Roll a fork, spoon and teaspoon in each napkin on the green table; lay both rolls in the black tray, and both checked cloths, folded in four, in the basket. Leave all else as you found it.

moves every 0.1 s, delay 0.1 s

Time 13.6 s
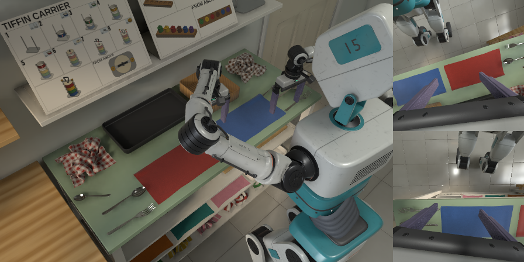C548 R602759522500600500415500448128e676694534 L516735467500600500415500448128e507660393

hold
B500500503
B500500509
B500500519
B500500528
L499500499 B500500537
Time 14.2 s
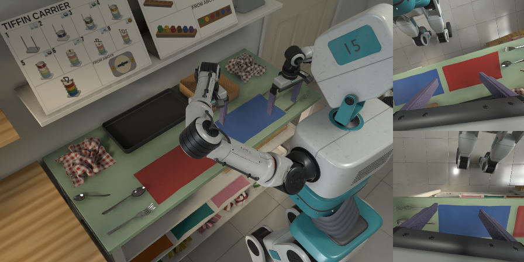C548 R597759521500600500417500444128e672694535 L514734463500600500417500444128e507660389

R499500500 B500500546
B500500554
R499500499 B500500560
L500500499 B500500565
B500500570
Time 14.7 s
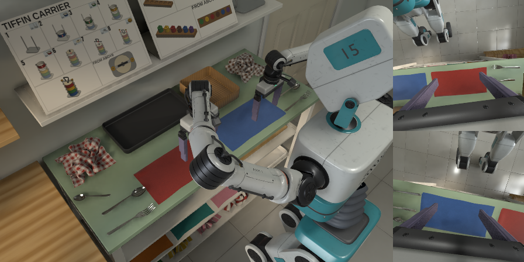C548 R577759513500600500429500429128e649694541 L507735439500600500430500429128e514660368

B500500575
B500500578
B500500579
B500500579
B500500579
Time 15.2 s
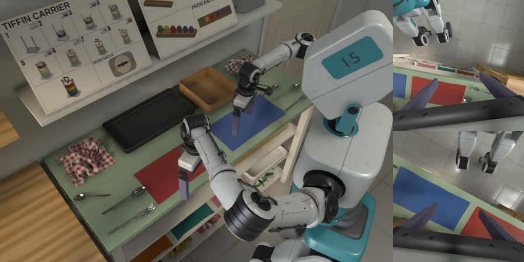C548 R551759494500600500453500412128e612694542 L505735403500600500453500412128e532661337

B500500577
B500500574
B500500570
B500500566
B500500560
